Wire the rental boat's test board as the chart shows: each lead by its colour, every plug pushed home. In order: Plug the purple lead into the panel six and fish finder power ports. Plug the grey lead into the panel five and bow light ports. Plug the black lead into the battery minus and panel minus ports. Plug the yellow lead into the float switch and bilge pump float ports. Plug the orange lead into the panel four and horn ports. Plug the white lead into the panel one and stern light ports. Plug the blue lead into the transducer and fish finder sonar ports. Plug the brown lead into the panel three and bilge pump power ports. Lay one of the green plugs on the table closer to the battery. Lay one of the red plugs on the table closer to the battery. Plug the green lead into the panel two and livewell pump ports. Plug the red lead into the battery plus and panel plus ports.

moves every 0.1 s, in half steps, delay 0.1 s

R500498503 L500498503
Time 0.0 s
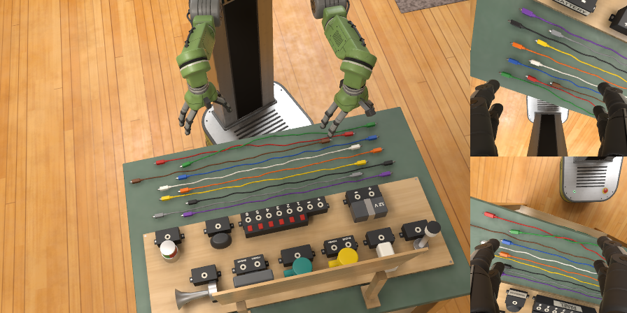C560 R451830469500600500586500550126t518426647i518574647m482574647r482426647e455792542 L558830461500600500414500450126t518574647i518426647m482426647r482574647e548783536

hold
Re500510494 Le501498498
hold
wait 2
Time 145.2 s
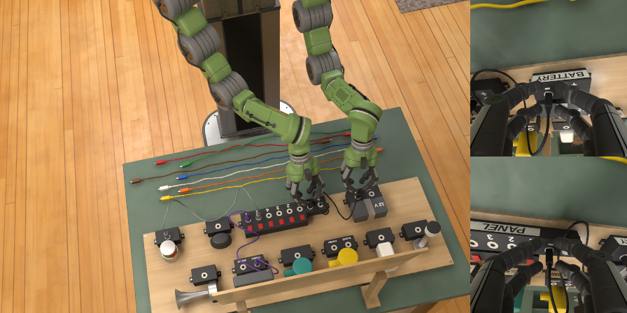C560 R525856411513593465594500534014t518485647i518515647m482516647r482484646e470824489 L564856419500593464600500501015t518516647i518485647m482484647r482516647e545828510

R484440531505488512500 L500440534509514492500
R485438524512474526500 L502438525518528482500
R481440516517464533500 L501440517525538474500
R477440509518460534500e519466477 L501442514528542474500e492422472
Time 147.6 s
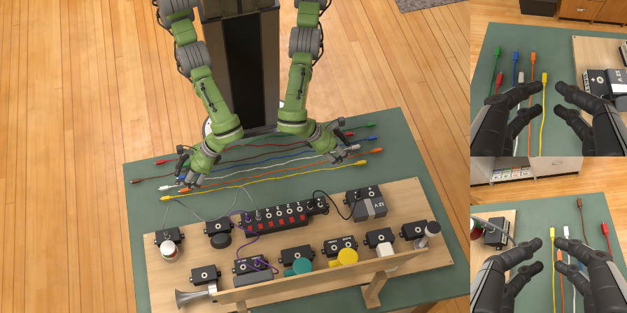C560 R433849426439577482480507598015t518485647i518515647m482515647r482484646e444809509 L555850444565576502511493401015t518516647i518484647m482484647r482515647e530809518

R505534504507484514500 L495534503511516491500
R503514503 L499516502504508495500
hold
hold
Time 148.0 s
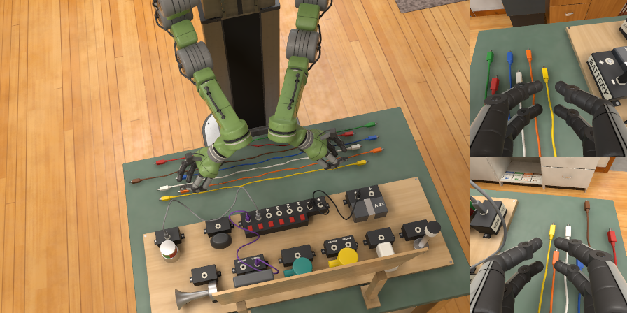C560 R434858426433571478468499595015t518485647i518515647m482515647r482484646e444813511 L553858444571570499498501400015t518516647i518484647m482484647r482515647e529813519

hold
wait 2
R502500501
L502498501
hold
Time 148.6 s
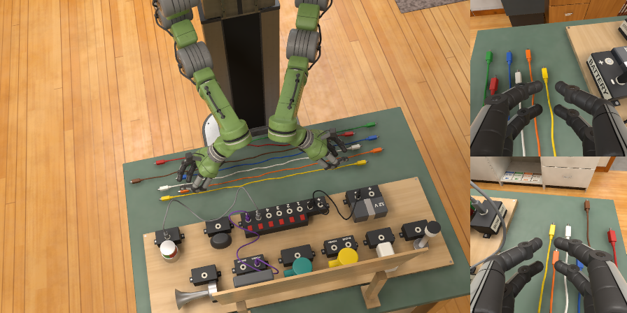C560 R434858427433571477468500595015t518485647i518515647m482515647r482484646e444813511 L553858444571571499498500400015t518516647i518484647m482484647r482515647e529813519

hold
R478508495497504510500 L523510504501496490500
R457518489493510520500 L546520505501492480500
R449526488494514526500 L554526504501488474500e501508480
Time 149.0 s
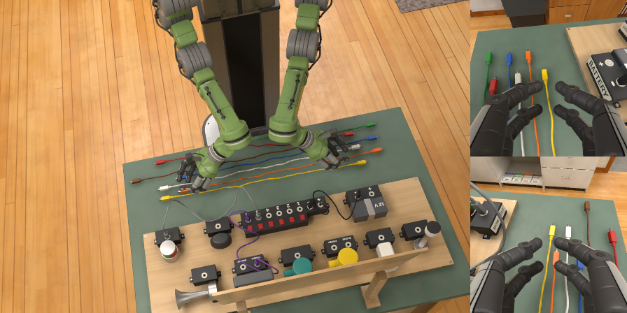C560 R432859426431569477469500595015t518485647i518515647m482515647r482484646e445813511 L555859444573569500499501400015t518516647i518484647m482484647r482515647e529813519

R452530488494514529500 L550528503501486472500
R461532490494514529500 L540532505502486470500
R471530494492514528500 L529532506501488472500
R483524499493512523500 L517526504501490477500
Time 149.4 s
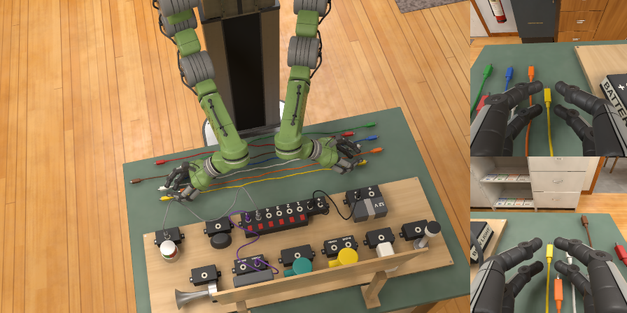C560 R421865423416552483479499598015t518485647i518515647m482515647r482484646e446817505 L566865445585552509510501400015t518516647i518484647m482484647r482515647e529816513

R492518501494508516500 L509518502500494484500
R497512503 L503512503499498492500
R499510504499500502500 L500508503
Re502522501 L500504503500500500500
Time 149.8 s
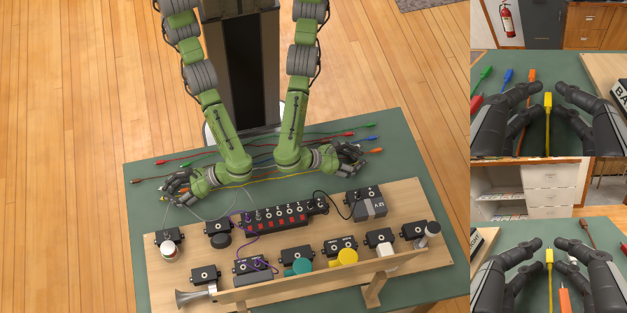C560 R419869423410541487486500599015t518485647i518515647m482515647r482484646e448819499 L569869445590541514515500401015t518516647i518484647m482484647r482515647e528817508

Re499516502
R502498501500500500500
R502500501t500503500i500497500m500496500r500502500 Lt500497500i500503500m500503500r500497500
Rt500506500i500495500m500494500r500505500 Lt500495500i500505500m500505500r500495500
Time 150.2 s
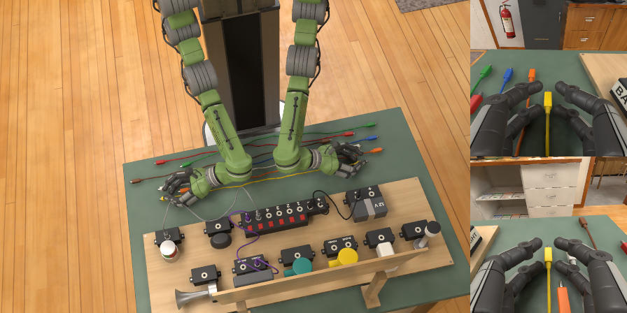C560 R419870423410541487486500599015t518485647i518515647m482515647r482484646e448821500 L569870445590541514515500401015t518516647i518484647m482484647r482515647e528818508

Lt500495500r500495500
Rt500506500i500495500m500494500r500505500 Lt500495500i500505500m500506500r500494500
Rt500506500i500495500m500494500r500505500 Lt500495500i500505500m500507500r500494500
Rt500505500i500495500m500494500r500505500 Lt500495500i500505500m500507499r500494500
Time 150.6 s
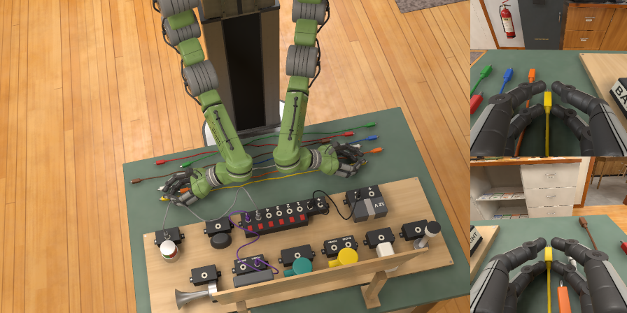C560 R419870423410541487486500599004t518491647i518510647m482510647r482489647e448821500 L569870445590541514515500401005t518510647i518489647m482486647r482512647e528818508

Rt500501500i500497500m500497499r500501500 Lt500495500i500505500m500502499r500499499
Rt500510495i500486493m500483492r500515493 Lt500495497i500508496m500512495r500489495
R500498500t500522487i500470481m500467479r500532481 L500502503
R502490501t500532478i500458466m500454464r500545466 L497496503t500496498i500506497m500511497r500491497
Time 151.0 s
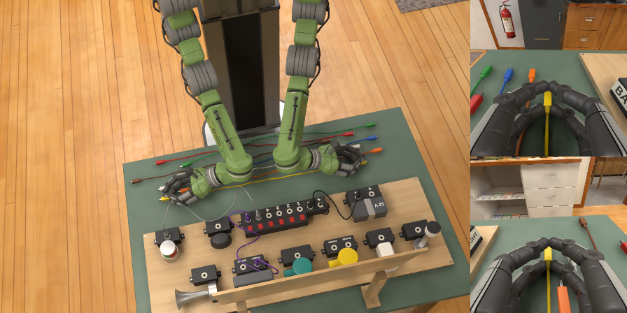C560 R419870423410541487486500599000t518494647i518507647m482508648r482490647e448821500 L569870445590541514515500401000t518506647i518493647m482487648r482509647e528818508

R506480502t500533475i500456462m500453459r500547461 L496484502t500493497i500509496m500514495r500489496
R509464502501494493500i500456463 L492466501498506509500t500492497i500511496m500515494r500487495
R512450505503486484500t500532476 L487450502499514517500t500492496i500512495m500516493r500486494
R512442508504482480500 L486442504499516520500t500491496i500513494m500517492r500485493
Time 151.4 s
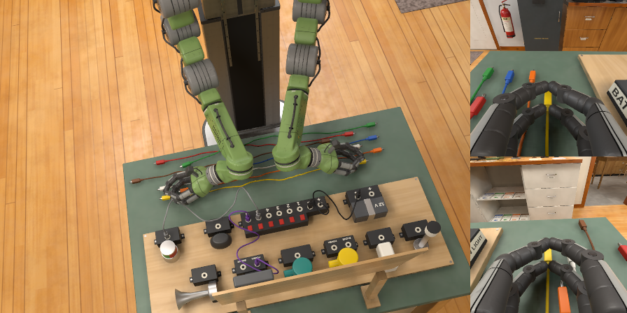C560 R420866423411543485484500599000t518497645i518506646m482506647r482491647e448820502 L568866445589543512513500401000t518505646i518494646m482490648r482508647e528817510

R512442508506482481500 L487442502499516520500t500490496i500514493m500518492r500484493
R510452503504486483500 L490450499499516517500t500489495i500516492m500519491r500482491
R508464499503488487500 L494464498498512514500t500489494i500517491m500520490r500481490
R504480498 L497482497501506508500t500488494i500518491m500521490r500480490
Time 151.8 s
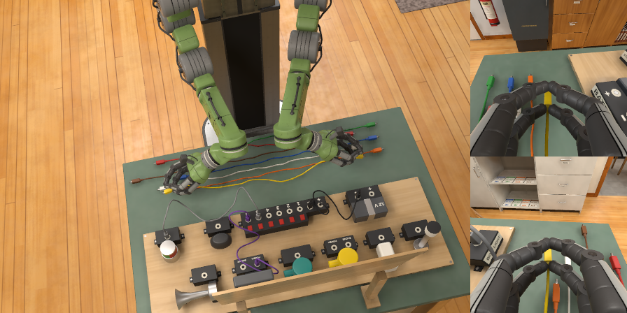C560 R423855424420556476471500596000t518497645i518506646m482506647r482491647e444817510 L565855445583556500501500400000t518505646i518494646m482491647r482507647e530814520

R502494501501498498500 L500492500t500487493i500519489m500522488r500479489
L500498503t500486493i500521489m500523488r500478489
Lt500486492i500522488m500524487r500477488
Lt500485492i500523488m500525487r500476487
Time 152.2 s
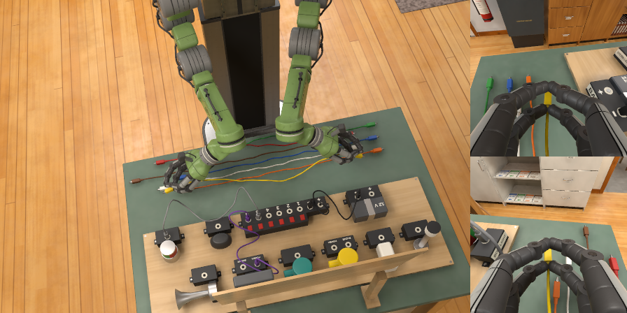C560 R423852423423558474468500595000t518497645i518506646m482506647r482491647e444816511 L565853444581559498498500400000t518505646i518494646m482492647r482507646e530813521

Lt500484491i500524486m500526485r500475485
L500500503t500483491i500525486m500527485r500474485
R500500503 Lt500482490i500526485m500528483r500473484
L500500503i500527484m500530483r500472483
Lt500481489i500528483m500531482r500471482
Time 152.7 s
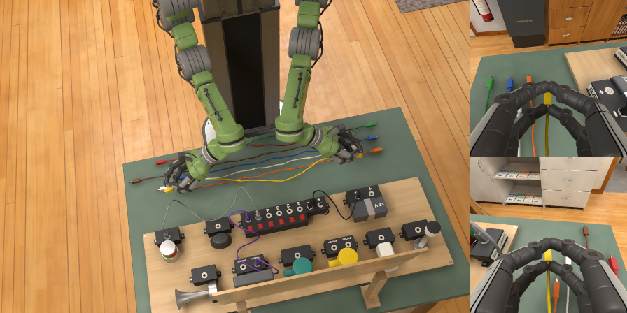C560 R423852423423558474468500595000t518497645i518506646m482506647r482491647e444816511 L565853445581559499498500400000t518504646i518494646m482492647r482507647e530813521

Lt500480488i500529482m500532480r500469481
Lt500479488i500530481m500533479r500468480
Lt500479487i500531480m500534478r500467479 B500504500
Lt500478486i500532478m500535477r500466477 B500516500
Lt500477486i500533478m500536476r500465477 B501531501
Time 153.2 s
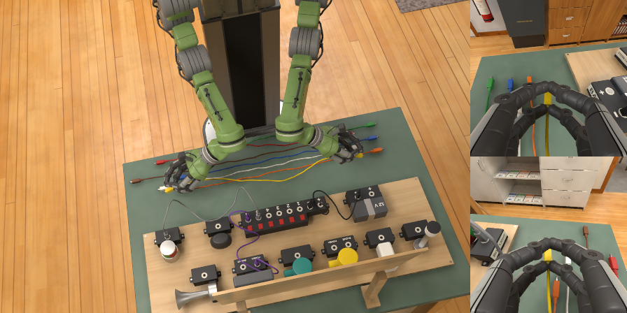C560 R424853424423558474468500595000t518497645i518506646m482506647r482491647e444816512 L565853445581559499498501400000t518504646i518494646m482492647r482507647e531813521

Lt500477485i500534476m500537475r500464475 B501539501
Lt500476485i500535476m500538474 B500537501
Lt500475484i500536474m500538473r500463473 B500527501
R490500502 Lt500475483i500537473m500539471r500462472
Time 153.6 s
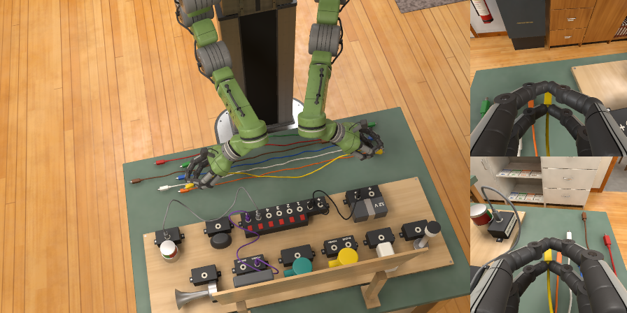C560 R442852426422558474468500595000t518497645i518506646m482506647r482491647e459816514 L583854448580560499498500400000t518504646i518494646m482492647r482507647e545813524

Lt500474482i500538472m500540470r500461471
Lt500473482i500538471m500541469r500460470
Lt500473482i500539470m500542468r500459469
Lt500472481i500540469m500543467r500458468
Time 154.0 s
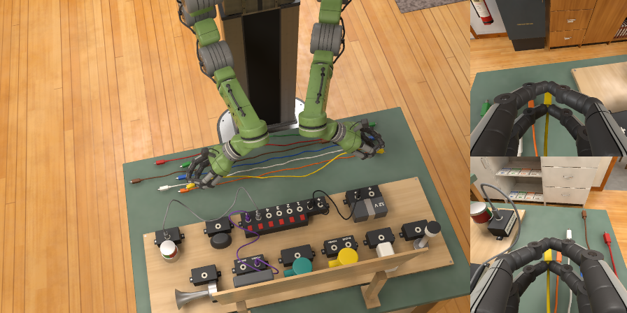C560 R440853426423559474468500595000t518497645i518506646m482506647r482491647e461816514 L581852448581559499498501400000t518503645i518494646m482492647r482507647e548813524

Lt500472480i500541468m500543466r500458466
R507496504 Lt500471479i500542466m500544464r500457465
Lt500470479m500545464r500456464
L494498500t500470478i500543464m500546462r500455463
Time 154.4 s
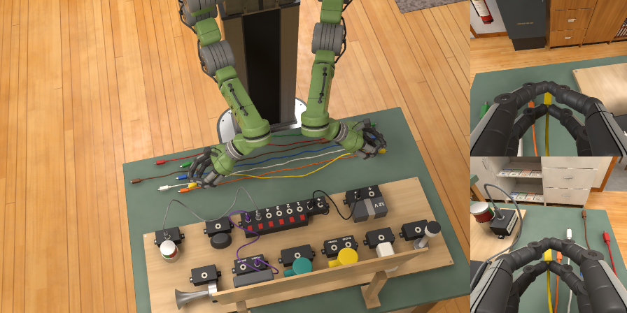C560 R442852426423558474468500595000t518497645i518506646m482506647r482491647e461816514 L583853448581559499498500400000t518503645i518494646m482492647r482507647e548813524

Lt500469477i500544463m500546461r500455461
L499498502m500547460r500454461
hold
hold
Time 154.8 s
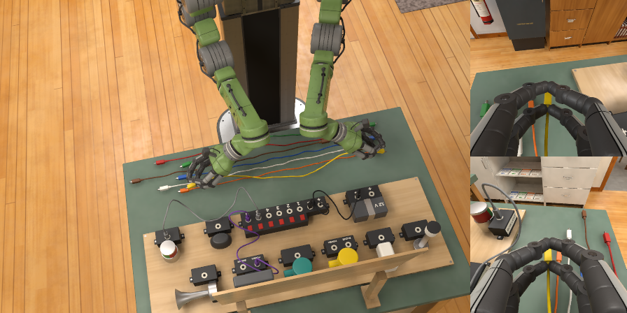C560 R441853426423558474468500595000t518497645i518506646m482506647r482491647e461816514 L582853448581559499498500400000t518503645i518494646m482492647r482507647e548813524

hold
hold
R509484502498504496500 L504482501497496503500
R520464501497508492500 L512464502494492508500
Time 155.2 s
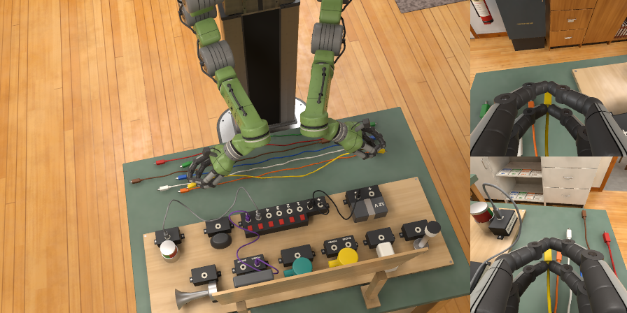C560 R441852426423558474468500595000t518497645i518506646m482506647r482491647e461816514 L582853448581559499498500400000t518503645i518494646m482492647r482507647e548813524

R534444500493512486500 L520446498490486512500
R545434496491518479500 L529432493486482517500
R558426484489524472500 L537424482480476520500
R569426472488528471500 L540424471478472523500
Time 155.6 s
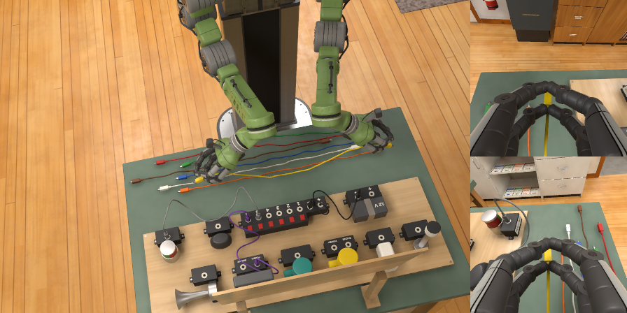C560 R449840426428566479479509597000t518497645i518506646m482506647r482491647e463811510 L587840447574567502510491401000t518503645i518494646m482492647r482507647e549808522

R575434461488530468500 L542434460478470526500
R577444453486530467500 L543444450478468526500
R581456445486530464500 L541458446475468526500
R581468443486530464500e532450425 L537468442474468528500
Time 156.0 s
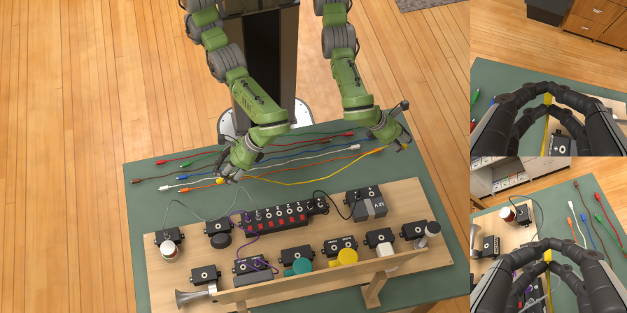C560 R466828416441580486505520598000t518497645i518506646m482506647r482491647e471799495 L596828437559581505536480409000t518503645i518494646m482492647r482507647e554800510

R582478441484532463500e527450434 L532478438474468528500
R583486442483532462500 L526484438471468528500
R587494448483532462500 L518492442470468529500
R590498453481534460500 L510496445471466531500
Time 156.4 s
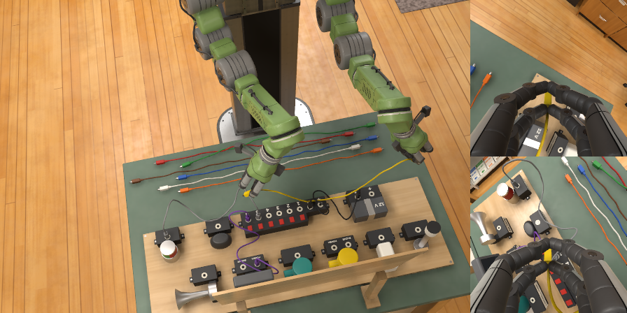C560 R485824403461592489534526590000t518497645i518506646m482506647r482491647e478789480 L602824423540592500561474426000t518503645i518494646m482492647r482507647e562794496

R591502464480534459500e521508466 L501500453471464531500e521496476
R590502474480534459500 L488502461468464531500
R588504489481534458500 L477506472468464531500
R586506497481534458500 L469506478470464532500
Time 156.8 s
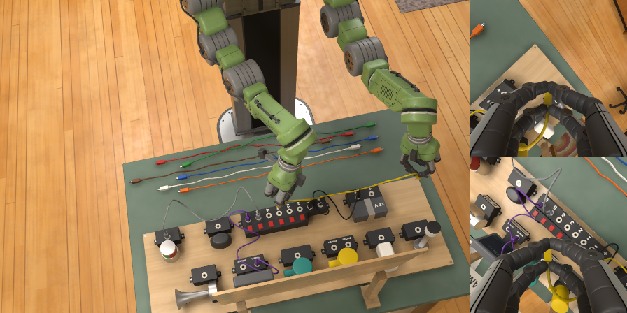C560 R506825396485597483563522574000t518497645i518506646m482506647r482491647e483790472 L602824412520597488584477451000t518503645i518494646m482492647r482507647e569792489

R583510505481536458500 L459510486470464532500
R576512512481536458500 L457510492470464532500
R567512517483532462500 L454510498472466529500
R554510520486526467500 L456508502476472525500
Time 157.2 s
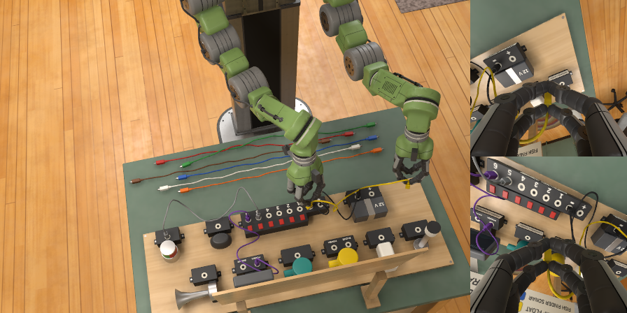C560 R524827396508596472585509553000t518497645i518506646m482506647r482491647e486801473 L593827409503595470598491480000t518503645i518494646m482492647r482507647e570802492

R541508519490516478500 L459508505486482517500
R531506516493508489500 L466504503492492509500
R516502509 L480502502
hold
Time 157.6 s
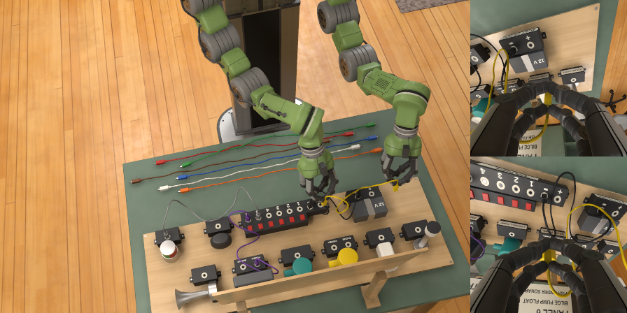C560 R533828400516592464590500543000t518497645i518506646m482506647r482491647e487808478 L585828409497592461600500492000t518503645i518494646m482492647r482507647e568810497

R499500502501500498500
hold
hold
hold
R496496502 L497496503
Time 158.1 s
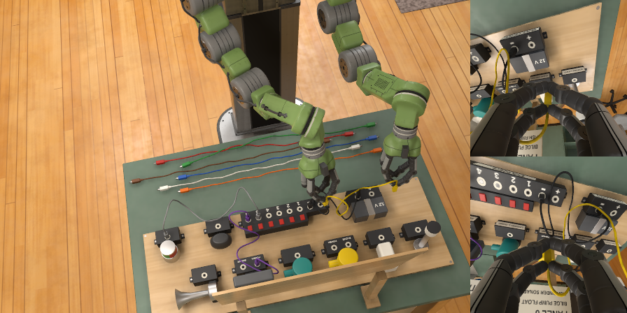C560 R534828399517592465590499543000t518497645i518506646m482506647r482491647e487809479 L585828409497592461600500492000t518503645i518494646m482492647r482507647e568810497

hold
hold
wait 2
R512498486 L492498482
R526500470498498499500 L486500461500502500500
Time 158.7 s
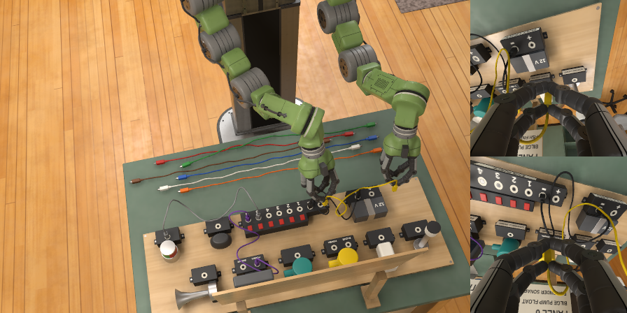C560 R533828399517592465590500543000t518497645i518506646m482506647r482491647e487808478 L585828409497592461600500492000t518503645i518494646m482492647r482507647e568810497

R535508456497496500500 L481504445503504500500
R540516447497496500500 L479512435503504500500
R544524443498494499500 L478520431501506498500
R544536445497492497500 L478530434501506498500
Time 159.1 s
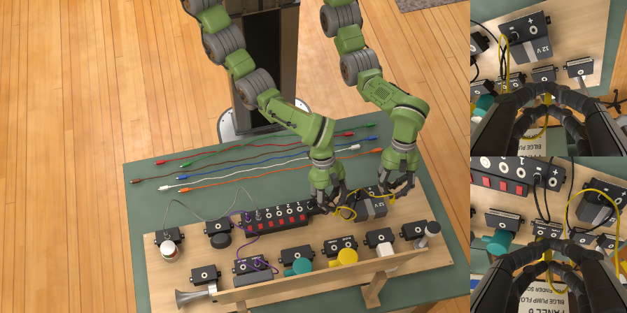C560 R541830390517592465590500544000t518497645i518506646m482506647r482491647e492803472 L582830398496593463599500489000t518503645i518494646m482492647r482507647e567805488

R536548457496492499500 L483542446500506500500
R525554471496494499500 L487550463500506500500
R513552485495496496500 L491548479500504500500
R505542494 L495538493500504500500
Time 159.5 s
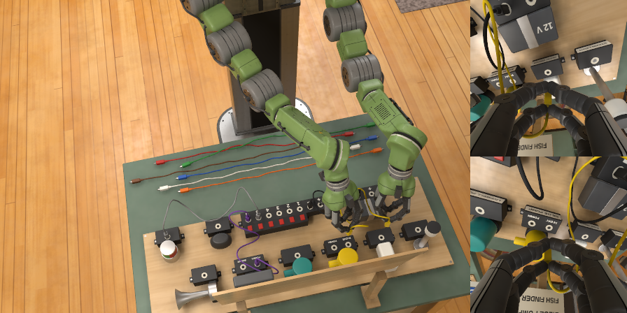C560 R549840380519592465587501549000t518497645i518506646m482506647r482491647e496796467 L578839385494594466599500484000t518503645i518494646m482492647r482507647e566801480

R498524499498498499500 L497522500
hold
hold
hold
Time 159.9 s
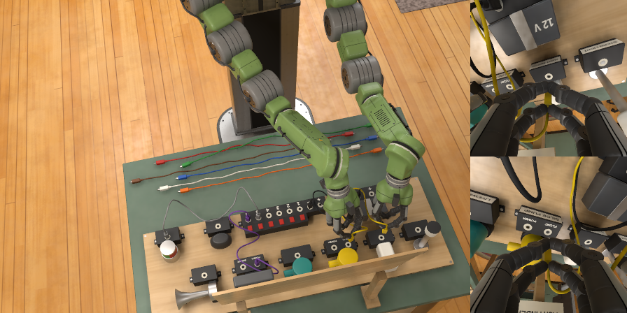C560 R550846379520591465586500550000t518497645i518506646m482506647r482491647e496797466 L578844384494594466598500483000t518503645i518494646m482492647r482507647e566801480

R497498503
R497502503 L499502502
R496516505498500499500 L499520502498498499500
R496532505 L500540503
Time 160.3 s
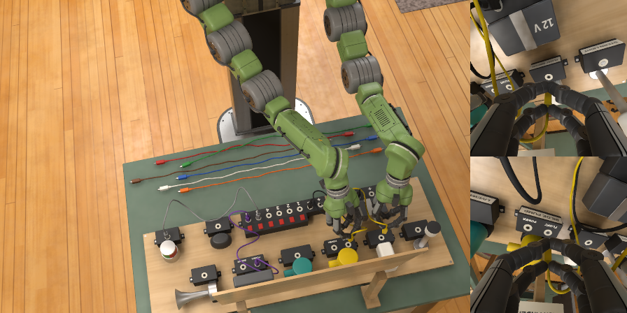C560 R550847379521591464586500550000t518497645i518506646m482506647r482491647e495797467 L578845384494594466599500483000t518503645i518494646m482492647r482507647e566802480

R496534505 L499540504
R497526503 L497530503
R497522503 L497522503
R499518502 L497518503
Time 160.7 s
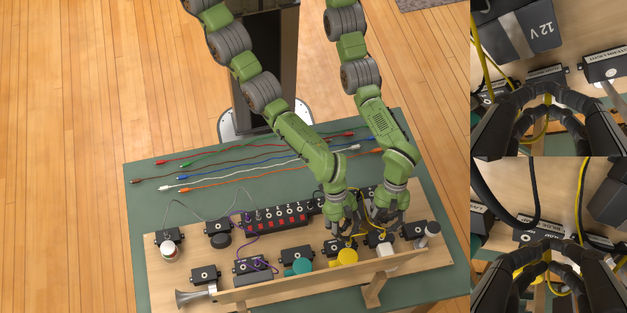C560 R550854379521591464586500550000t518497645i518506646m482506647r482491647e495799467 L578854384494594465599500484000t518503645i518494646m482492647r482507647e566805481

R497518503 L500518503
R497522503 L500522503
R497528503 L500528503
R497532503 L502532501
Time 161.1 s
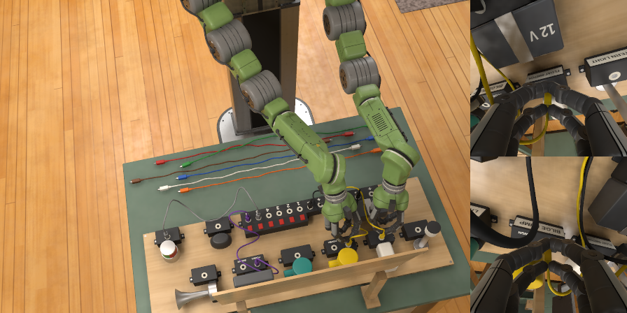C560 R550856379522590463586500550000t518497645i518506646m482506647r482491647e495799467 L578855384494593464599500484000t518503645i518494646m482492647r482507647e566806481

R497532503 L502532501
R496528502 L500524500
R499512502m500454460 L499512502
R499504502 L499504502
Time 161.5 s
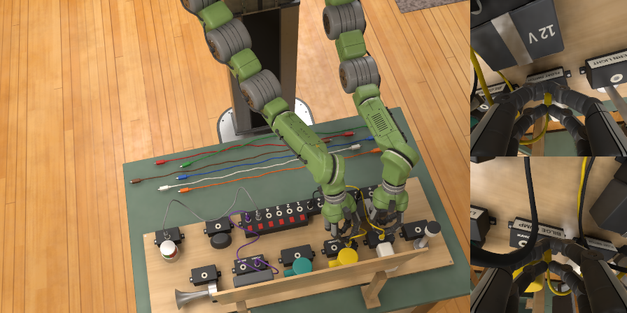C560 R550857379522590462586500550000t518497645i518506646m482506647r482491647e495799467 L578856384494593463599500483000t518503645i518494646m482492647r482507647e566806481

hold
R497504503 L499504502
hold
hold
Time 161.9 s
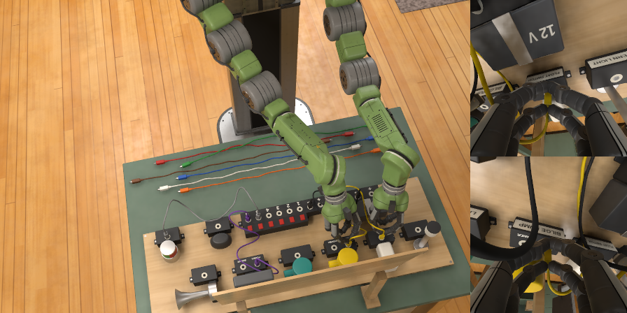C560 R550857379521591463586500550000t518497645i518506646m482506647r482491647e495800467 L578856384494593465599500484000t518503645i518494646m482492647r482507647e566806481

Rt500528480i500459468m500457465r500543466 Lt500472480i500541467m500543465r500458466
Rt500513491i500476485m500474483r500527484 Lt500487491i500524485m500526483r500475484
Rt500495499i500500498m500499497r500503497 Lt500505500i500500498m500502497r500499497
Rt500488501i500509501m500509500r500493500 Lt500512502i500490501m500493500r500509500
Rm500511500r500492500 Lm500492500r500510500
Ri500509502m500510501r500492501 L500500503t500507501m500491501r500510501
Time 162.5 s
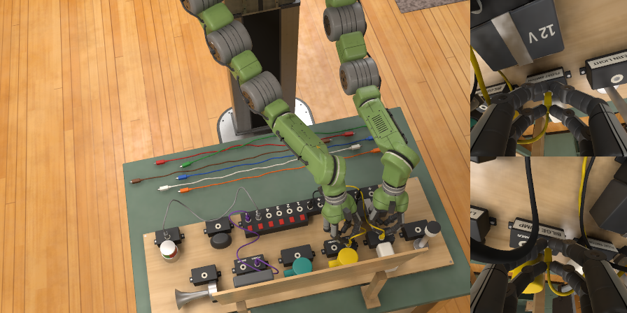C560 R550857379521591464586500550004t518489646i518509645m482510646r482489646e495800467 L578857384494593465599500484005t518511646i518491645m482489646r482510646e566806481

Rm500505501r500496501 Lm500493501r500504501
Ri500502500m500501500r500499500 Lm500498500
R495490509m500499500r500501500 L498492509m500501500r500499500
R490482515m500498500 L500484516
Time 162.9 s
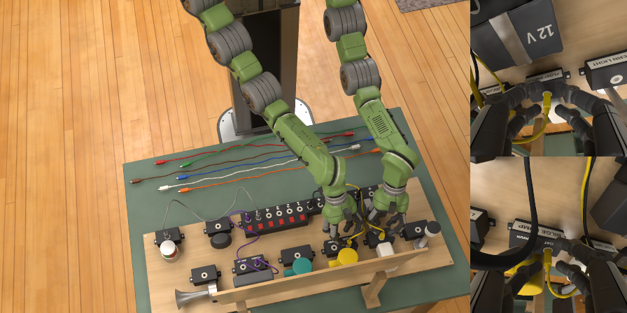C560 R550858379521591464586500550015t518485646i518515647m482517647r482483647e495800467 L578857384494594465599500484015t518515647i518485647m482482647r482517647e566806481

R486468522499498502500 L502470525501502498500m500502500r500499500
R482452530502496504500r500501500 L503450534503504497500
R480438530505488512500 L505438534509514489500
R481434523509474526500 L506436526517528477500
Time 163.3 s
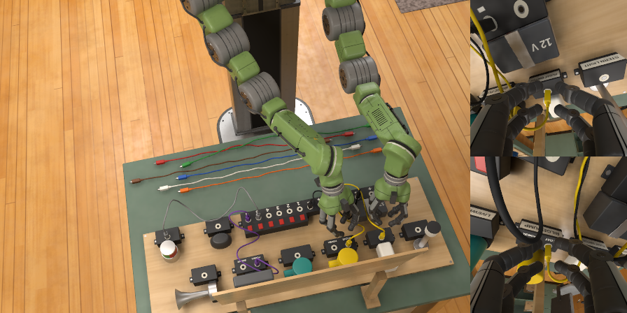C560 R547850384520591465585502552015t518485646i518516646m482515647r482484647e493804471 L579849389495594466598498481015t518516647i518485647m482484647r482516647e566808484

R477436517513464537500 L505436522522540471500
R469436515515462541500 L506438524524542468500
R451440521516462540500 L505442531526542467500
R427446530514464539500 L506448542524540468500
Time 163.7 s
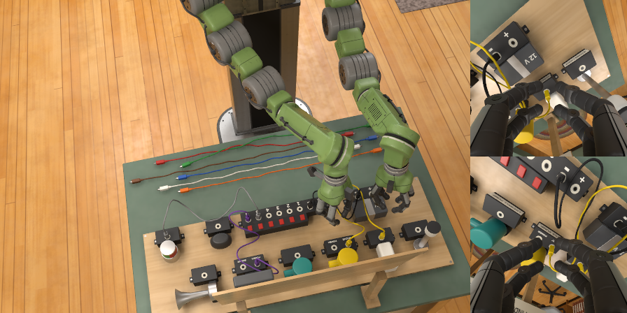C560 R541837388503597476567516573015t518485646i518516646m482515647r482485646e497793467 L582836395508598480587483454015t518516647i518485647m482485646r482516647e564799481

R406458536513468534500e496482499 L504456551522536471500e482480506
R395470537511472530500 L503468558521532476500
R389482534511476528500 L503480558517528480500
R388490536510478525500 L503492558516524482500
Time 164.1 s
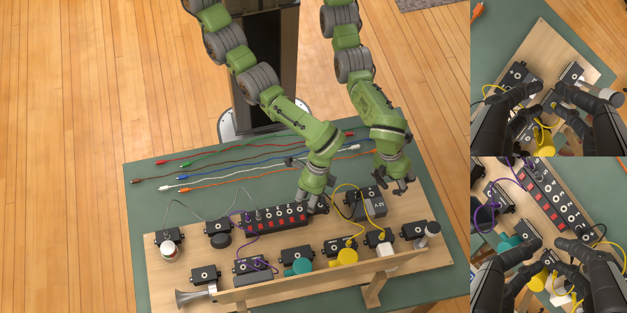C560 R521829395485597482544523587015t518485646i518516646m482515647r482485646e493791469 L583828406523597490568477431015t518516647i518485647m482485646r482516647e560794483

R389494537509480523500 L505496559514522483500
R391498538509482523500 L503498561514520483500
R390502540509482521500 L502500562514520483500
R391506544509482521500 L501506564514520483500
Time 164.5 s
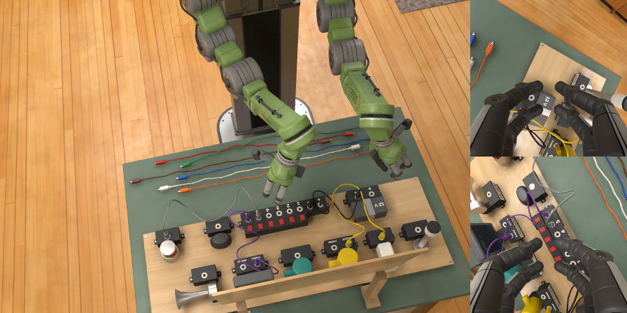C560 R497828402473595484527524593015t518485646i518516646m482515647r482485646e483794477 L585827418534594494553476419015t518516647i518485647m482485646r482516647e558797492

R394510547509482523500 L498510567514520483500
R396514551509480523500 L494514571513522482500
R402522559510478525500 L492522577514524480500
R412528567511476528500 L487530583518526479500
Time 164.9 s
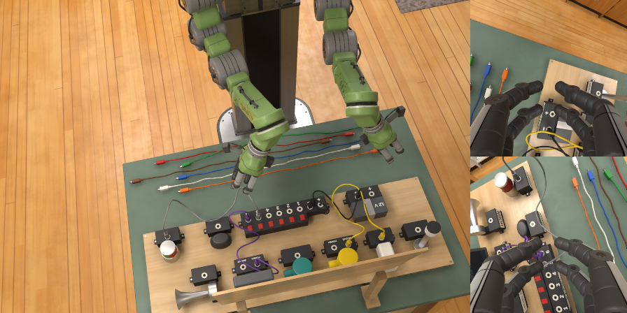C560 R474830412462591483509522597015t518485646i518516646m482515647r482485646e472798488 L584830433545589496536478409015t518516647i518485647m482485646r482516647e554801505

R424540574510474532500 L478542587519530477500
R441554581513470534500e473552587 L472554589521534473500e491520550
R463564577514468536500e485532548 L471562580522536471500e492536593
R482568561514468536500 L475568563521538473500
